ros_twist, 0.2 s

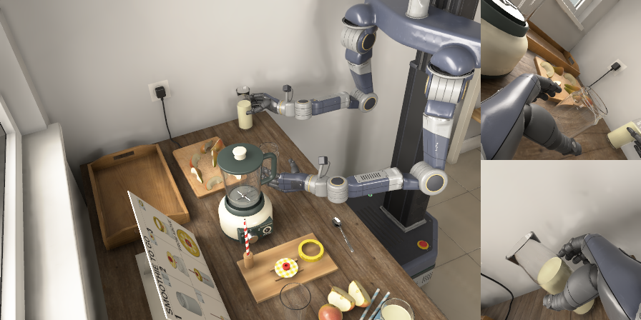R 472 -386 100, 92 -32 -22, -31 -95 5, 71, tips 15 5 125, 21 90 126, 4 92 125, -12 92 122, -27 94 107. L 538 -21 75, -6 -99 -14, -100 6 0, 92, tips 15 6 124, 21 -100 125, 4 -101 125, -12 -101 122, -28 -101 104. Base. Camera 1087 993 1067, -29 -71 -64, -90 43 -7

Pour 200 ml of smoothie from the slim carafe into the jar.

right_twist: {linear: {x: 0.070, y: -0.023, z: -0.022}, angular: {x: 0.00, y: 0.00, z: 0.00}}
right_gripper: {position: 0.065}
right_thumb: {thumb_x: 0.000, thumb_y: 0.010, thumb_z: -0.002}
right_index: {index_x: 0.000, index_y: 0.000, index_z: 0.000}
right_middle: {middle_x: 0.000, middle_y: -0.006, middle_z: 0.000}
right_ring: {ring_x: 0.000, ring_y: 0.000, ring_z: 0.000}
right_little: {little_x: 0.000, little_y: 0.000, little_z: 0.000}
left_twist: {linear: {x: 0.021, y: -0.136, z: -0.019}, angular: {x: 0.00, y: 0.00, z: 0.00}}
left_gripper: {position: 0.092}
left_thumb: {thumb_x: 0.000, thumb_y: 0.000, thumb_z: 0.000}
left_index: {index_x: 0.000, index_y: 0.000, index_z: 0.000}
left_middle: {middle_x: 0.000, middle_y: 0.000, middle_z: 0.000}
left_ring: {ring_x: 0.000, ring_y: 0.000, ring_z: 0.000}
left_little: {little_x: 0.000, little_y: 0.000, little_z: 0.000}
cmd_vel: {linear: {x: 0.000, y: 0.000}, angular: {z: 0.00}}
